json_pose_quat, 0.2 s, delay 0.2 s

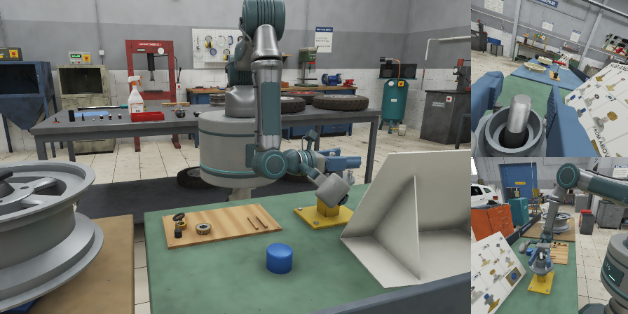R 570 5 172, 30 95 -6, 96 -30 -1, 70. Base. Camera 1096 -707 418, -82 51 -27, 53 85 0
{"arm": {"position": [0.570, 0.005, 0.172], "rotation": [0.410, -0.586, -0.429, -0.552], "gripper": 0.070}, "base": [0.000, 0.000, 0.000]}

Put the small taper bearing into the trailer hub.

{"arm": {"position": [0.571, 0.005, 0.186], "rotation": [0.409, -0.587, -0.429, -0.552], "gripper": 0.054}}
